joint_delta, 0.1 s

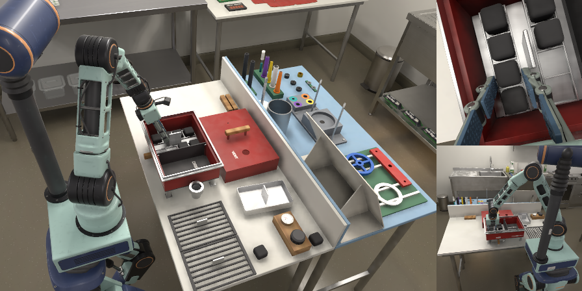R joints -63 27 -2 117 -33 31 90, 331 377 892, 34 0 -94, 0 -100 0, 45. Torso joints 337. Base. Camera 68 -723 1940, 30 65 -70, 93 -37 6

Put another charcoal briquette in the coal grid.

R501501501498501500499509 B500500500
